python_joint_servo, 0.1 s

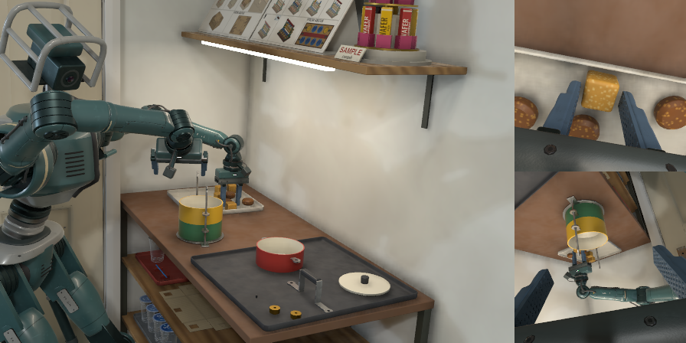R joints -51 146 60 102 -17 55 111, 399 -9 290, -22 68 -70, -95 -30 0, 110. L joints 70 84 -83 84 -90 78 -54, 391 554 35, -1 -1 -100, -81 -59 1, 43. Torso joints 367. Base. Camera 941 -1549 725, -21 94 -26, 97 23 5
right.servo_j([-0.896, 2.546, 1.053, 1.772, -0.301, 0.967, 1.937])
right.gripper.move(0.110)
left.servo_j([1.228, 1.468, -1.442, 1.468, -1.573, 1.364, -0.946])
left.gripper.move(0.043)
torso.move(0.367)
base.move(0.000, 0.000, 0.000)

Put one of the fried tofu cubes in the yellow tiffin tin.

left.servo_j([1.203, 1.458, -1.453, 1.457, -1.573, 1.326, -0.947])
